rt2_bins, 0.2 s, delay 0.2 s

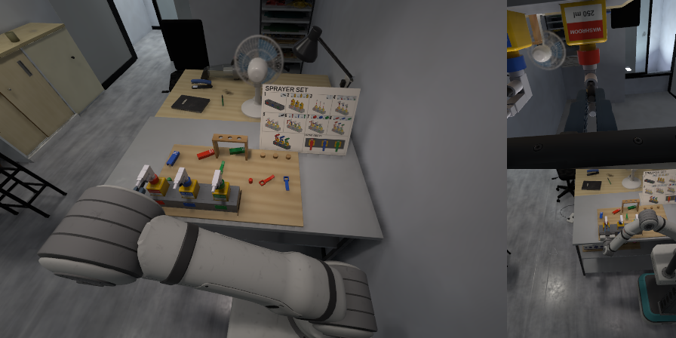R 293 555 955, 100 2 0, -2 100 1, 9. Base. Camera -1 158 1489, 62 7 -78, 11 -99 0

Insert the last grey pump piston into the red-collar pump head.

0 131 128 127 127 131 130 234 128 128 128
